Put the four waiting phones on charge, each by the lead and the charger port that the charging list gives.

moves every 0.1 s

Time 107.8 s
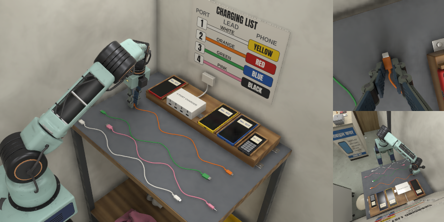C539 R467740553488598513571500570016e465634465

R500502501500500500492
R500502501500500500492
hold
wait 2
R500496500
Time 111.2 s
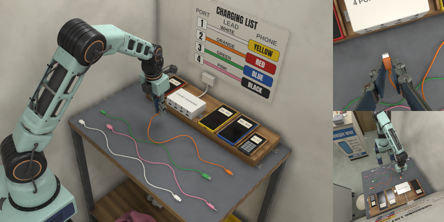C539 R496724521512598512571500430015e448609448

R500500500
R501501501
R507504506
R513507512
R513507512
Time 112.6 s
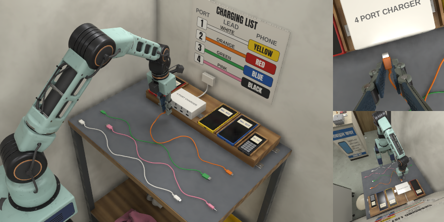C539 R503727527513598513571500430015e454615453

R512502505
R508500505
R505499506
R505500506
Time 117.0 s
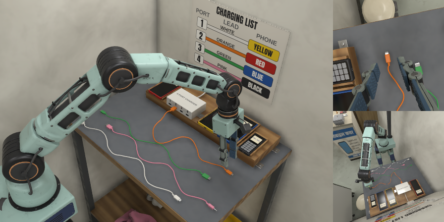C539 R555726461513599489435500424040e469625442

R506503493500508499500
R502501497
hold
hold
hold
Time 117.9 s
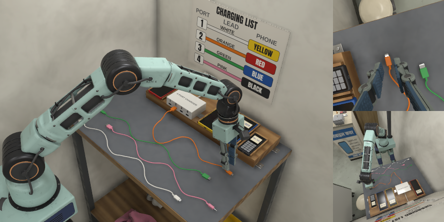C539 R556733461512599488429500429023e471628444

R499516501500501500500
R500514500
R501511500
R500509500
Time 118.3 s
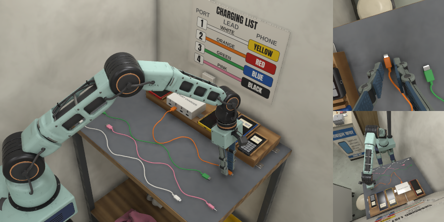C539 R556739462512599488429500430023e473631445

R499505500
hold
hold
R500503500500500500477
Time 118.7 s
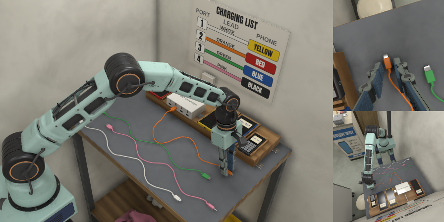C539 R556740462512598488429500430023e473631445

hold
R500502501
hold
hold
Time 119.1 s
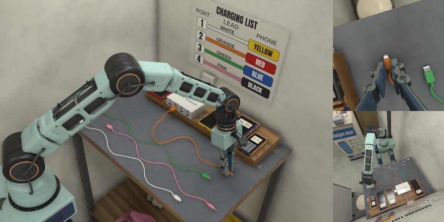C539 R556740461512598488429500430011e473631445

R500496501
R499489502500499500500
R497478503500495500500
R492472507500490500500
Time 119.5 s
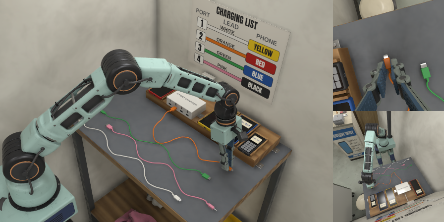C539 R555734463513598489433500426011e471628445

R482470517500486500500
R473471526500483500500
R467474533499482501500
R465480534499482501500
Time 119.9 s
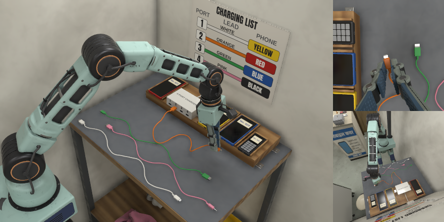C539 R543722475516598492454500411011e461617445

R464486535500482501500
R462489536500482501500e480485499
R462492536500482501500
R463495537500482501500
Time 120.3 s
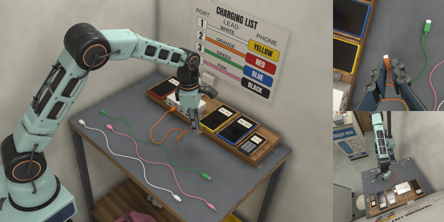C539 R526717491517598496481500402011e452611445

R462498538500482500500
R462501537500482500500
R463502537501482501500
R463504537501482501500
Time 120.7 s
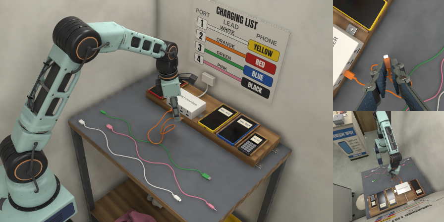C539 R510718507517598502508500400011e445608448

R463505537500482500500
R462506538500481500500
R463508537500482501500
R464509537500482501500e500505512
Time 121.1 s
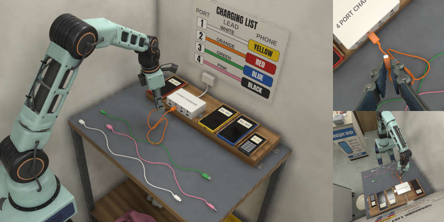C539 R493721524516599506536500407011e442608454

R463509538501482500500e500506513
R464510537501482500500e499507515
R468510533501482500500e500508515
R473509528500482500500e501508513
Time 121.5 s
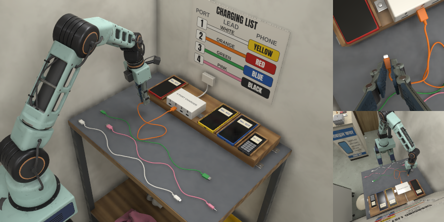C539 R480725538514598510558500418011e442612460

R480506520500485500500
R487504513501489500500
R493502507501494501500
hold
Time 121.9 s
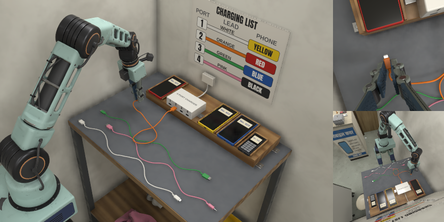C539 R473726545512598513571500430011e443614463

hold
hold
R509503503
R517506507
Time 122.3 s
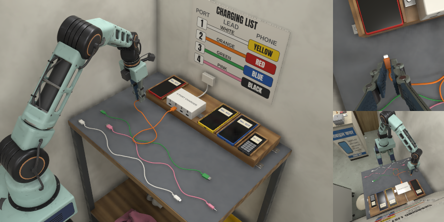C539 R475727545512598513571500430011e444614464

R520507510
R518505510500500499500
R514503508
R510501507
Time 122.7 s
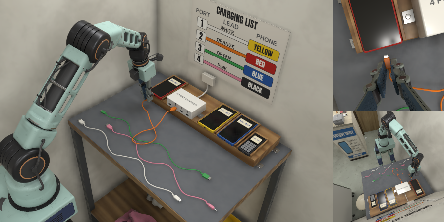C539 R483729550512599512571500429011e448620467

R507500507
R505500507
R505500506
R505500505
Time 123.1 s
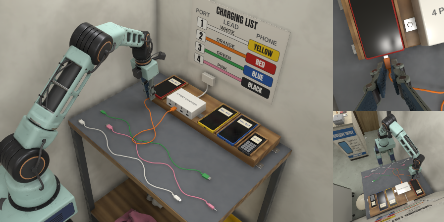C539 R485729552512599512571500430011e449622469

R507500507
R509500509
R508500508
hold
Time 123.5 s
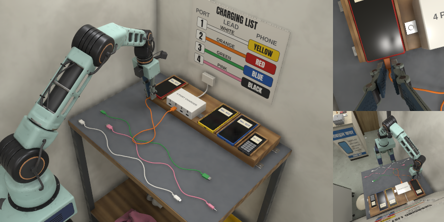C539 R486729553511599511571500429011e450624471

hold
R503500503
R501500500502500499510
R500500500501500499505
hold
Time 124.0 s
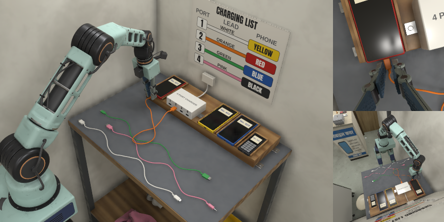C539 R487729553512599512571500429017e450623470

hold
R500499499
R500491499
R498484499501499500500
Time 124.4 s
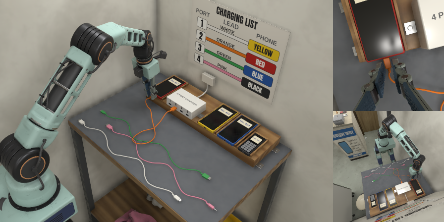C539 R486728553512599512571500429016e449623469

R496483497501495500500
R495485496500490500524
R491485495499486500500
R486485494499483500500
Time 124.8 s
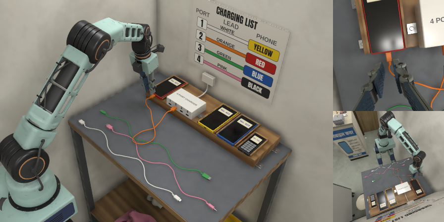C539 R484721551511598514580500440023e448618465

R482487494500482500500
R480490494500481500500e501491485
R479493494500482500500
R477496495500482501500
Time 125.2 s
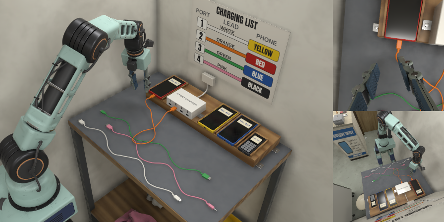C539 R475716549507598517594499465040e448614459

R476499496500481501500
R477501495499481500500
R477503495499482500500
R477504496500482501500
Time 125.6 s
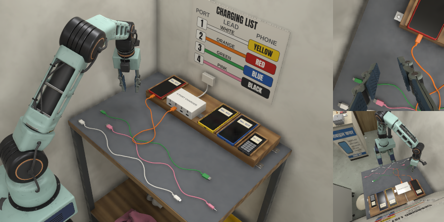C539 R464716547502598517600499493040e447612456

R478505496500482501500
R478506495500482500500
R477507495500481500500
R478508496500481500500
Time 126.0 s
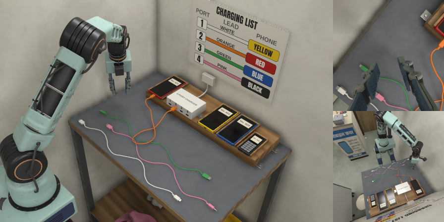C539 R454719545497598517598499521040e448611454

R479509496499482500500
R479509496499482500500
R478509496500482501500
R479510495500482501500
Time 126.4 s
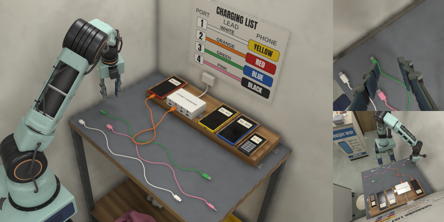C539 R445723543492598515588500548040e449613455

R481509496500482500500
R484507497500482500500
R488505497500485500500
R493504498500489500500e508507501
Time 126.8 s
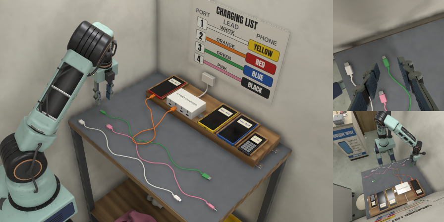C539 R438726542489599513572499569040e451615456

R496502499500494501500e507505500
Re502502500
R500500500500500500500
hold
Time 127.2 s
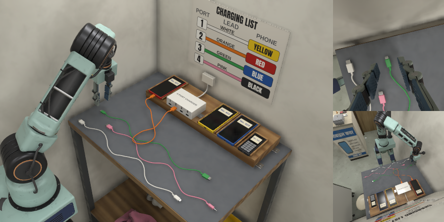C539 R437726541487598512568500573040e453616456

R500501500500500500483
R502510497500497500500
R504519494500495500500
R504522494500496500500
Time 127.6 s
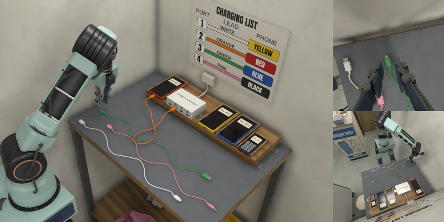C539 R438731540487598512565500576024e455618456

R502521496
R500517498
R500514499
R501511500
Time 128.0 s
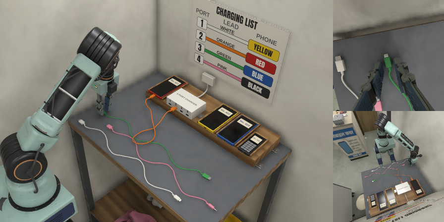C539 R438739539487598511564500577023e456621459

R500508500
hold
R500504500500500500490
R500504500500500500490
